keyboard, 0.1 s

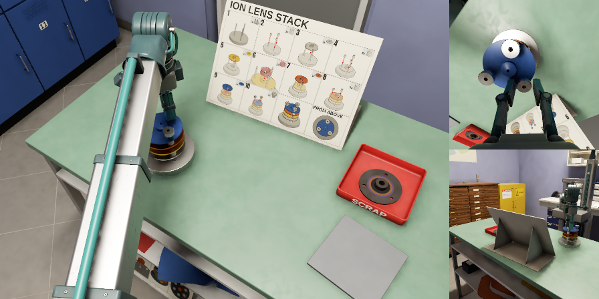R -160 703 692, 0 100 -1, -34 1 94, 34. Camera 845, -2 78 62, 100 3 0

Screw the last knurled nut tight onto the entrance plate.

-
